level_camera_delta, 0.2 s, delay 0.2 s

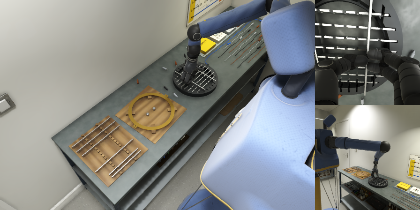R 210 1183 1132, 0 100 0, -67 0 -74, 0, tips 0 -11 158, 15 9 161, -15 9 160. Camera 1233, 0 79 62, 100 0 0

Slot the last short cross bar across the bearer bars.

R500504500500500501500t500508494i500495497m500495498
